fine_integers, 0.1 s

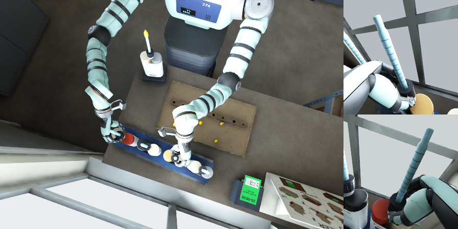R 702 -141 248, 7 46 -89, 99 -16 -1, 34, tips 12 16 104, 18 62 105, 3 63 105. L 718 102 251, 36 -31 -88, -65 -76 0, 35, tips 13 -16 104, 18 -63 105, 4 -64 105. Base. Camera 721 90 1061, -20 -7 -98, -31 95 0
70223,-14149,24827,-21189,-18025,-5098,3355,1184,1646,10429,1816,6239,10526,294,6283,10498,71816,10249,25071,27147,-9967,6756,3511,1344,-1571,10432,1753,-6293,10536,373,-6392,10538,0,0,0

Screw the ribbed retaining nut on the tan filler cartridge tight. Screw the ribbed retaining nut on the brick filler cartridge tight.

70421,-14215,24948,-17494,-20964,-4351,3450,1196,1620,10430,1812,6221,10522,296,6334,10494,71666,10128,25004,29184,-5367,7214,3602,1247,-1478,10432,1751,-6296,10533,376,-6396,10534,-4,-6,-1
